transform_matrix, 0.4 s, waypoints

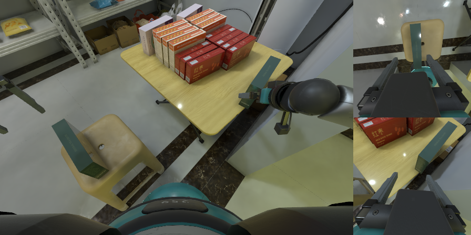R 403 -282 696, 66 -7 -75, -10 -99 1, 80. L 290 409 754, -1 0 -100, 69 -72 0, 80. Head -1 57. Camera 79 -2 1073, 54 -1 -84, -2 -100 0
right matrix: 0.743 -0.104 0.661 0.403 -0.073 -0.995 -0.073 -0.282 0.665 0.006 -0.747 0.696; gripper: 0.080
left matrix: 0.721 0.693 -0.005 0.290 0.693 -0.721 0.001 0.409 -0.003 -0.004 -1.000 0.754; gripper: 0.080
head: -0.022 1.001

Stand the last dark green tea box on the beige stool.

right matrix: 0.590 -0.539 0.601 0.501 -0.377 -0.842 -0.385 -0.336 0.713 0.001 -0.701 0.706
left matrix: 0.721 0.693 -0.009 0.290 0.693 -0.721 0.000 0.409 -0.007 -0.006 -1.000 0.754
head: -0.022 1.004
